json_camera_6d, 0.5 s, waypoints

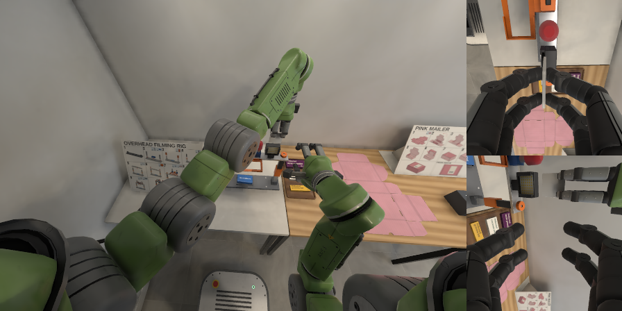R 224 8 533, 6 -35 94, 1 -94 -35, 45, tips 18 -31 147, 18 31 147, -18 31 147, -18 -30 147. L 176 -90 664, 0 64 77, 11 -76 64, 0, tips 18 6 145, 18 -7 145, -18 -7 146, -18 7 146. Base. Camera 1666, 0 -64 -77
{"right": {"position": [0.224, 0.008, 0.533], "rotation": [-0.998, -0.033, 0.056, 0.011, -0.937, -0.350], "gripper": 0.045, "thumb": [0.018, -0.031, 0.147], "index": [0.018, 0.031, 0.147], "middle": [-0.018, 0.031, 0.147], "ring": [-0.018, -0.030, 0.147]}, "left": {"position": [0.176, -0.090, 0.664], "rotation": [-0.994, -0.084, 0.071, 0.111, -0.762, 0.638], "gripper": 0.000, "thumb": [0.018, 0.006, 0.145], "index": [0.018, -0.007, 0.145], "middle": [-0.018, -0.007, 0.146], "ring": [-0.018, 0.007, 0.146]}, "base": [0.000, 0.000, 0.000]}

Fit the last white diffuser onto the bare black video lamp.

{"right": {"position": [0.224, 0.008, 0.533], "rotation": [-0.998, -0.033, 0.056, 0.011, -0.937, -0.350], "gripper": 0.046, "thumb": [0.019, -0.030, 0.147], "index": [0.018, 0.031, 0.147], "middle": [-0.018, 0.031, 0.147], "ring": [-0.018, -0.030, 0.147]}, "left": {"position": [0.174, -0.085, 0.673], "rotation": [-0.997, -0.056, 0.057, 0.079, -0.763, 0.642], "gripper": 0.000, "thumb": [0.018, -0.016, 0.132], "index": [0.018, 0.026, 0.124], "middle": [-0.018, 0.029, 0.122], "ring": [-0.018, -0.029, 0.122]}, "base": [0.000, 0.000, 0.000]}
